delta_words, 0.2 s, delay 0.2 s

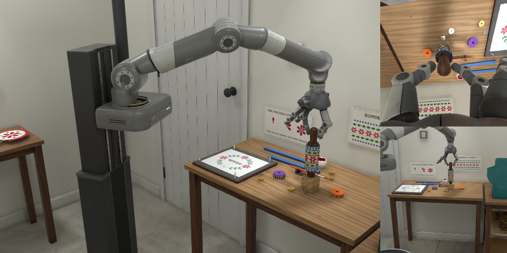R 486 589 1589, 0 100 0, -53 0 85, 36, tips 0 -31 175, 30 124 157, 0 29 178, -30 123 158. Base. Camera 853, -1 33 94, 100 3 0

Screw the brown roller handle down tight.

R right 0 tipaway 0 close 24t500511500i500500500m500488500r500501499 B500500500
